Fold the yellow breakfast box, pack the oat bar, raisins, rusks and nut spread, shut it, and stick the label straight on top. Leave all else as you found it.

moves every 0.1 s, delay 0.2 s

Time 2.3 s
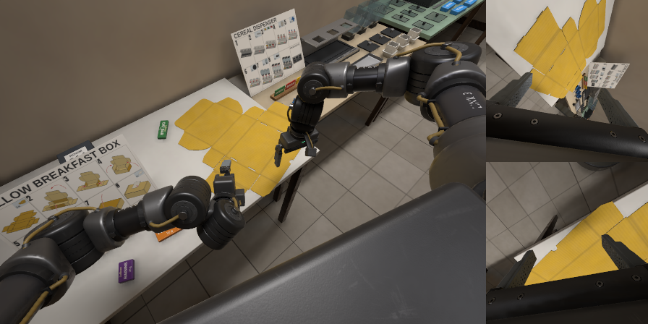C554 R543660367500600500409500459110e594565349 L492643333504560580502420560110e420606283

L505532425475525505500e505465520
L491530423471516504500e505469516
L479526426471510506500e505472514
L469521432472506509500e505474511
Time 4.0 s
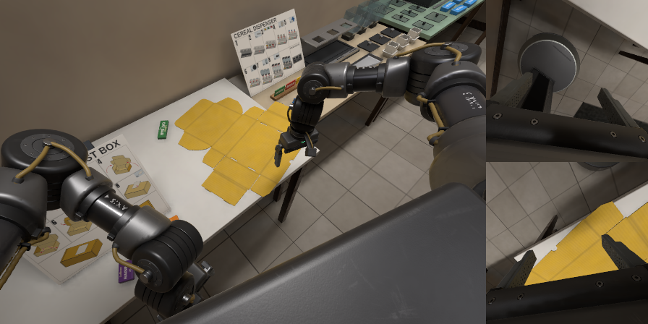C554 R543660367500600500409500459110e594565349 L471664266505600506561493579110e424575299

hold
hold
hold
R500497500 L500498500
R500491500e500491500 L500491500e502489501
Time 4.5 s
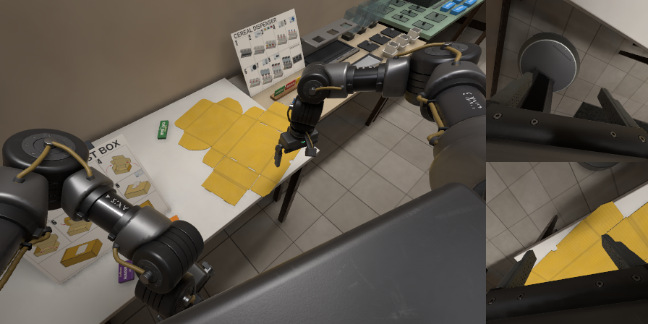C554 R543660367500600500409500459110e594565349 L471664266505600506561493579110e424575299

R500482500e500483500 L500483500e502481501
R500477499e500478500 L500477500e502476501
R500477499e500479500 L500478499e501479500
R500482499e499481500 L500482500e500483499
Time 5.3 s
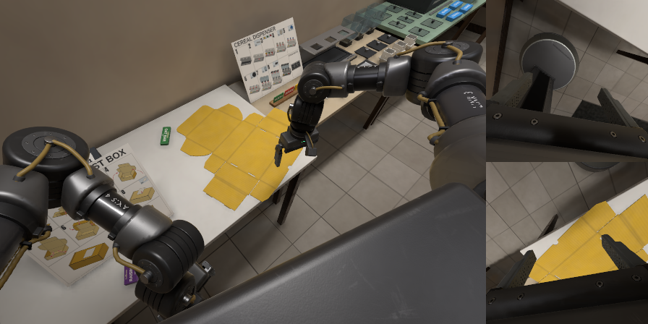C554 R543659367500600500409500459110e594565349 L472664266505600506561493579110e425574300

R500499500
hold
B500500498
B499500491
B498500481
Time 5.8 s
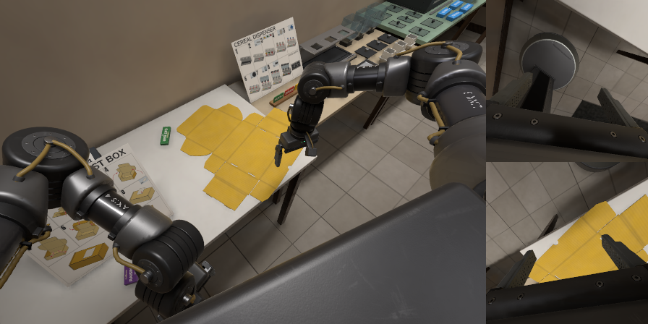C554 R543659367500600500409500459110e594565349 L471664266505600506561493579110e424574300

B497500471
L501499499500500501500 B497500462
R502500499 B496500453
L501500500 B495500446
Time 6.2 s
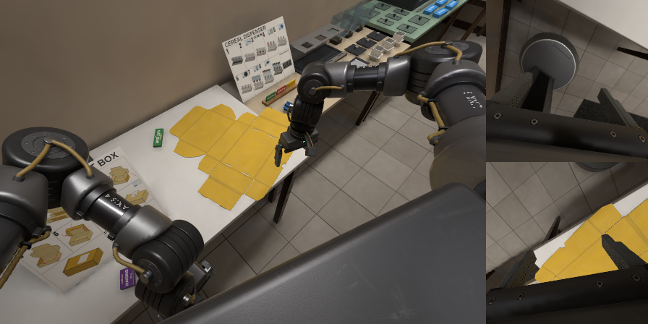C554 R543659367500600500409500459110e595565349 L472664266505600505561493579110e425574299

B494500439
R501499499 B494500433
B493500427
B493501424
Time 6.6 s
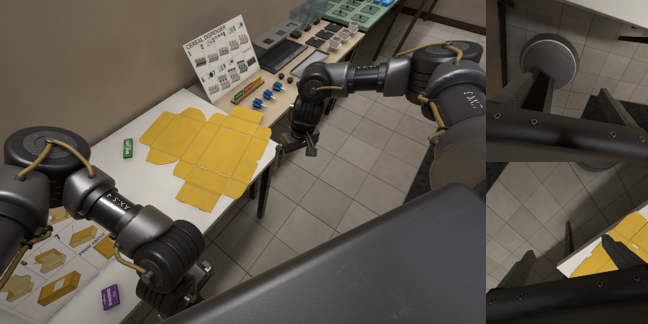C554 R543659367500600500409500459110e595565349 L472664266504600505561493579110e425574300

B493501420
B493501420
B492501418
B492501419
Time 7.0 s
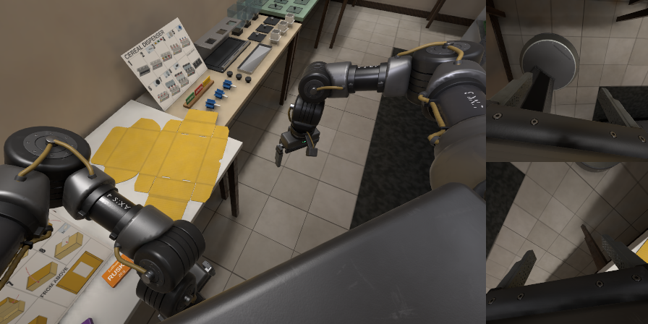C554 R543659367500600500409500459110e595565349 L471664266504600505561493579110e425574300

B493501423
B493501426
B493500429
B494500435
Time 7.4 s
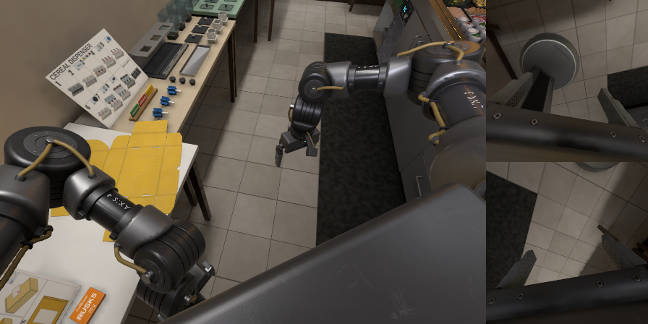C554 R543659367500600500409500459110e594565349 L471664266504600505561493579110e425574300

B495500442
B495500448
B496500457
R499500500 B497500467
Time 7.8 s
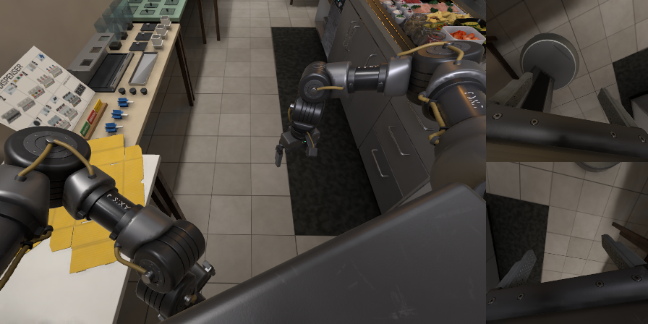C554 R543659367500600500409500459110e594565349 L471664266504600505561493579110e425574300

B498500475
R498500500 B499500485
R497499500
B506500499
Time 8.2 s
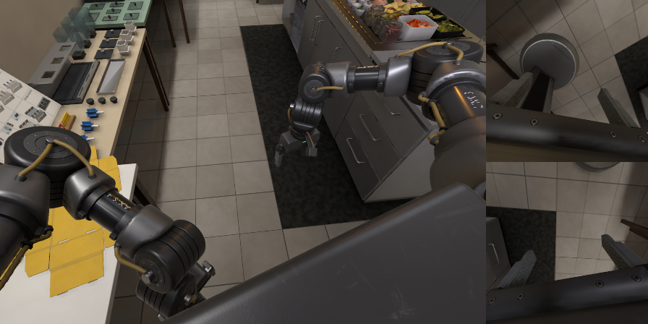C554 R543659367500600500409500459110e594565349 L471664266504600505561493579110e425574300

B517500501
R499501502 L498500501 B528500501
B538500501
B547500501
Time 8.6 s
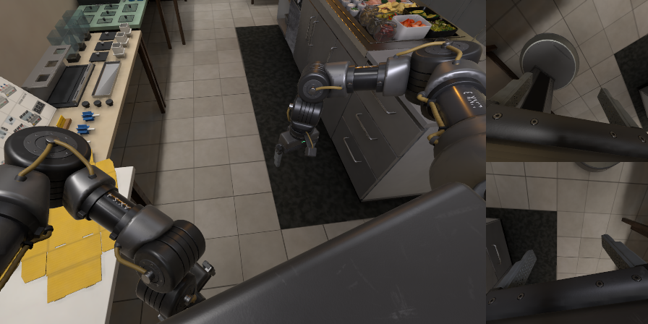C554 R542659368500600500409500459110e593565351 L471663267504600506561493579110e425574302

B554500501
B560500501
L500500500 B564500501
B566500502
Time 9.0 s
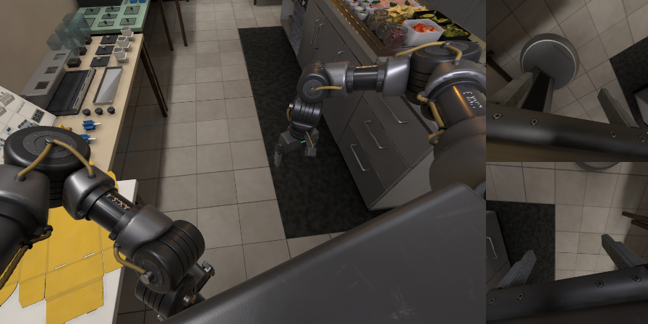C554 R542659367500600500409500459110e594565349 L471663266504600506561493579110e425574300

B567500502
B565500501
B561500501
B555500501
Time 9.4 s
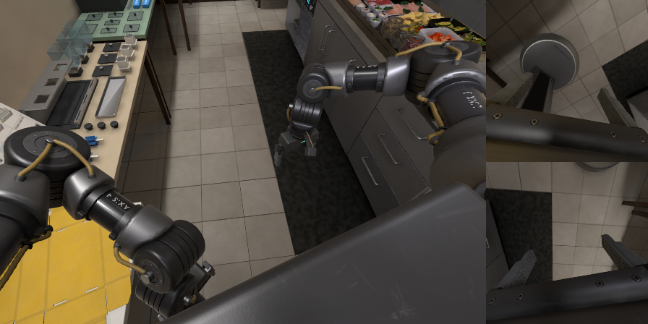C554 R542659367500600500409500459110e594565349 L471663266504600505561493579110e425574300

B548500501
B539500501
B529500501
B519500500
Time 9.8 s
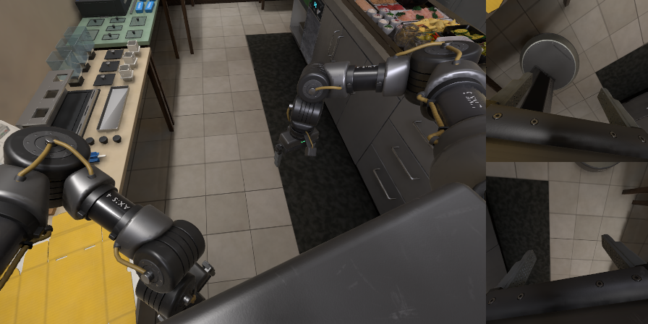C554 R543659367500600500409500459110e594565348 L472663266504600505561493579110e425574299

B507500500
B500500504
B498500512
B498500522
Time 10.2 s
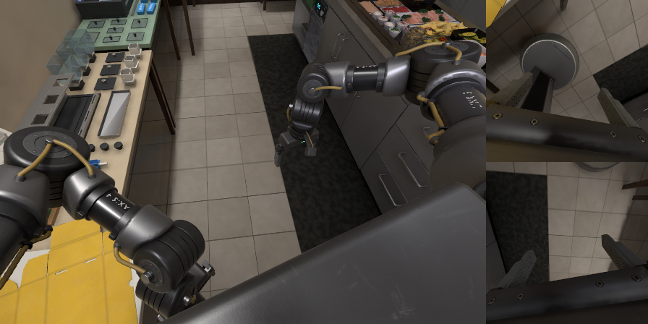C555 R543660367500600499409500459110e595565348 L472664266504600505561493579110e426574298

B498500531
B498500540
R498500501 B497500547
R499499499 B496500555
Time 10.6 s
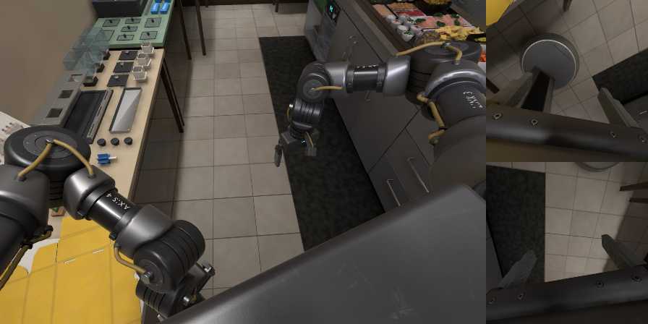C554 R542659367500600500409500459110e594565349 L471663266504600506561493579110e425574300

B496500560
R499499499 B496500567
L499500500 B495500572
B495500577
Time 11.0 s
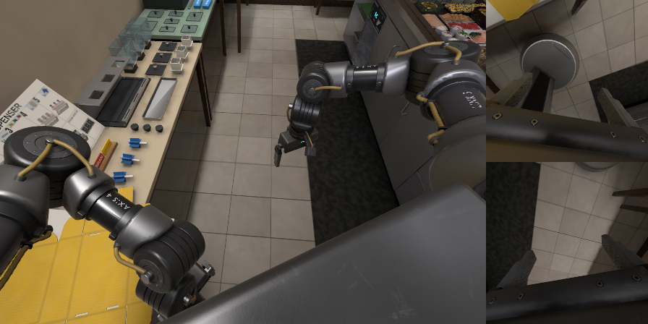C554 R542659367500600500409500459110e594565349 L471663266504600505561493579110e425574300

B495500579
B495500581
B494500582
B494500581
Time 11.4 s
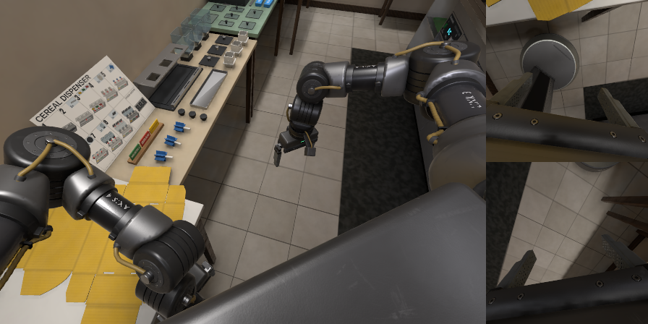C554 R542659367500600500409500459110e594565349 L471663266504600505561493579110e425574299

B494500581
B495500580
B495500576
B495500573
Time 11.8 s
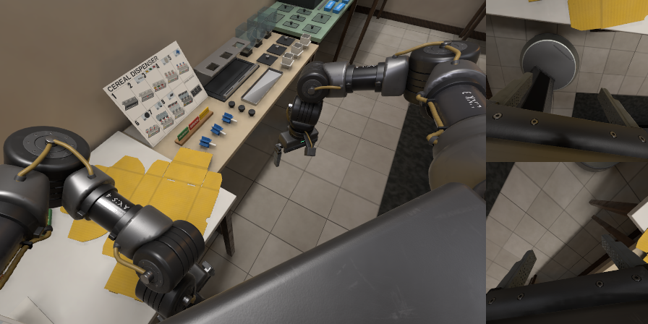C554 R542659367500600500409500459110e594565349 L471663266504600505561493579110e425574300

B495500567
B496500561
B497500554
B497500547
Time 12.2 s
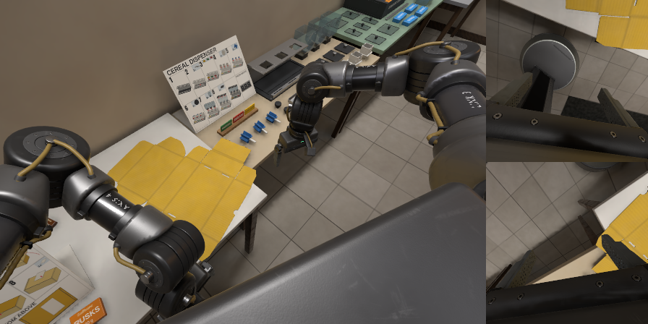C554 R542659367500600500409500459110e594565349 L471663266504600505561493579110e425574300

R501500500 B497500539
B498500531
B498500522
B499500512
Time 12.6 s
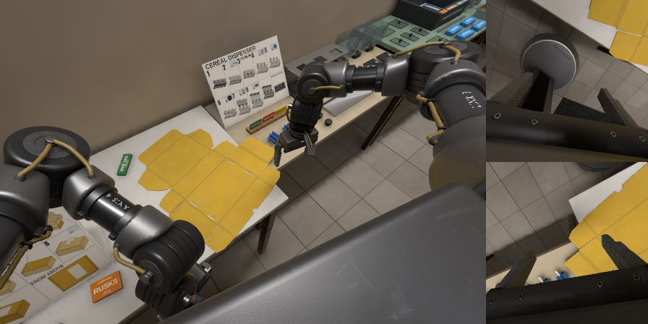C554 R542659367500600500409500459110e594565349 L471663266504600505561493579110e425574300

R502500500 L501500500
hold
hold
hold
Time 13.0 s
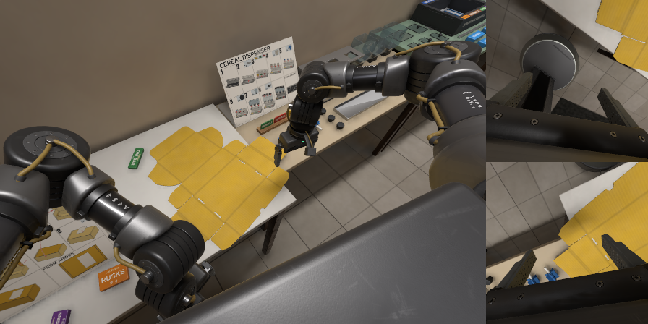C554 R543659367500600500409500459110e594565349 L471663266504600506561493579110e425574300

hold
R499502501500491500460 L502505510500500500460
R499505502500481500460 L505512523500501500460
R499508504500469501460 L508518536500501500460
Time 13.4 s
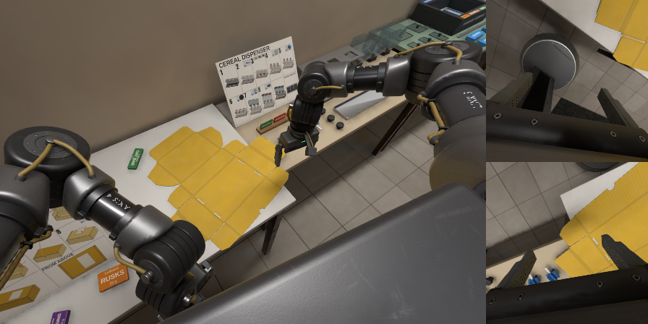C554 R543659367500600500409500459110e594565349 L471663266504600505561493579110e425574300

R499510505500460501500 L510522545500501500460
R499511506500455501460 L510524548500501500460
R498511505500452501464e493498503 L511524548500501499469
R499512505500451501500e491497504 L511524548
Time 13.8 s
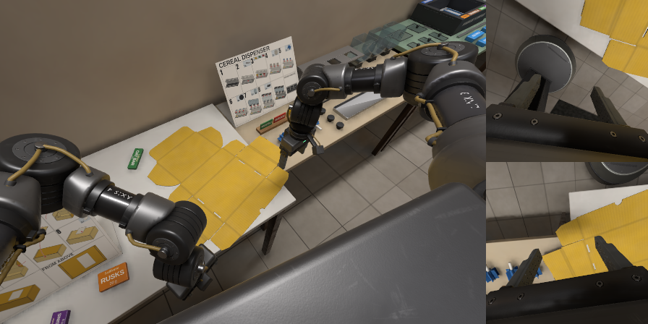C554 R542662369499600500431499428082e593566349 L474670279504600505562494578077e420577298

R498511506500450501500 L511525548501501499500
R498512506500450501500 L510529544501501500500
R498512506501450502500 L509534536
R499512505501450502500 L505535522e512528490
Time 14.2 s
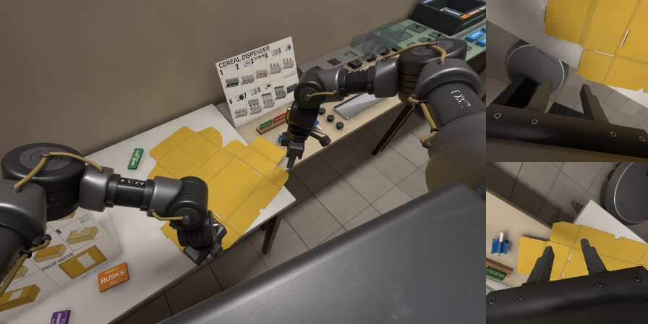C554 R542667371498600498492498400046e590565351 L478680299505600505563493577046e422581297

R499511505501451502500 L502533508e507529488
R498511505501451502500 L500530500
R498511505501451502500e486497505 L500525499
R499512506501450502500 L500515499e502513493
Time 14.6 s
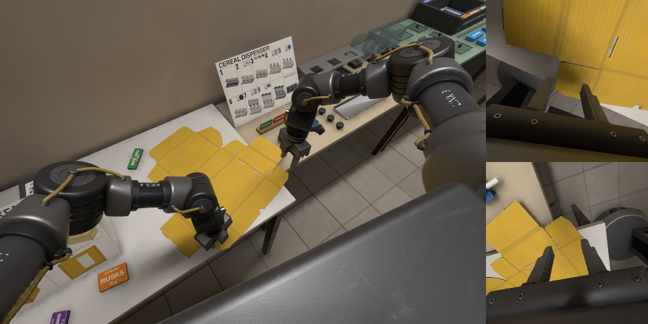C554 R541672373497600498557500418046e586566351 L480694309504600505564494577046e427591294

R499512506501450502500 L501506499
R499513506501450502500e491506501
R498512507501450502500e492507500
R499513506501450503500e491509501
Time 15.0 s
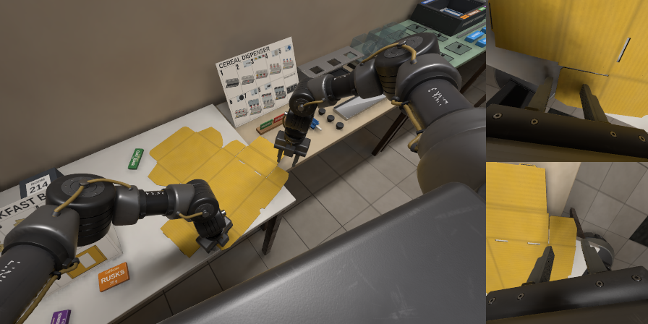C554 R541677376496600496596502473046e580565354 L480699309504600505564494577046e429595292

R498513506501450503500e491508500
R498516506502451503500e491513499
R498520506502455503500e488515499
R499528504501470502500e486521497
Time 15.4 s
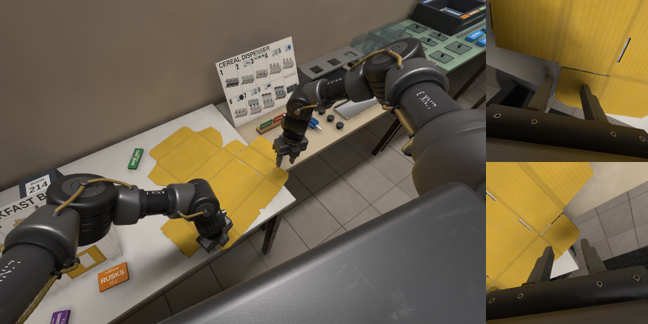C554 R540682378496600495591506541046e577568354 L480699309503600504564495577046e429595292

R500534502500485501500e486529494
R500534500e487530493
R500527500e489524494
R500516500
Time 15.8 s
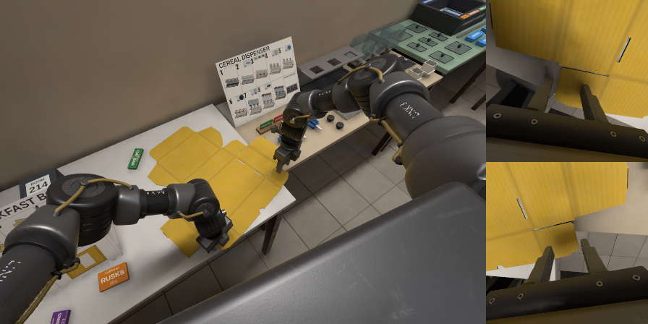C554 R540693379495600494564508576046e571577352 L480699309503600504564495577046e429595292

hold
R499502501
hold
hold
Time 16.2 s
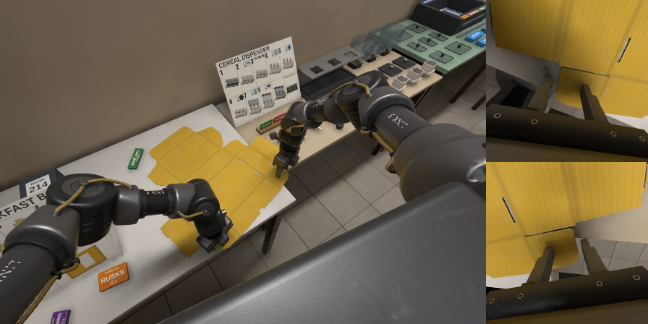C554 R540699380495600494564508577046e568583351 L480699309503600505564494577046e429595292

R496500498500500500504 L503503502502500498504
R493499496499500501500 L505501505
R491499493 L507500508502500497500
R492499493 L508501510
R495499495 L507501508
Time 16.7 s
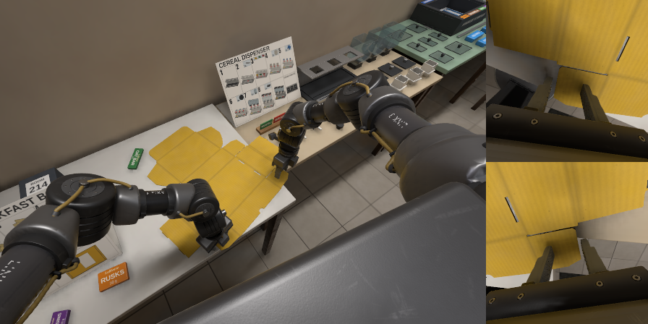C554 R538699378495600493564509577050e568583351 L481699310504600505564494577050e429595292

R497500494 L505501505
R502501484499503501500 L505501499503502498500
R507501472499505501500 L505501491503505498500
R510501462498507502500 L505501485502507498500
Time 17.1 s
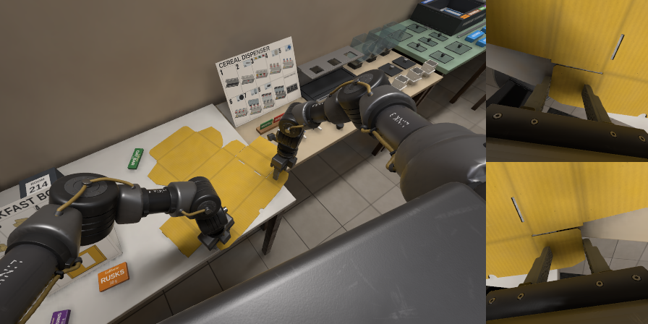C554 R537699377495600494564507576052e569583351 L482699311504600504564494577052e430595292

R511500458498507502500 L506501481501508498500
R510500457498507502500 L506501480501508498500
R509500457498507502500 L505501481502507498500e492507495
R509500458498508502500 L505501482502507497500e490511492
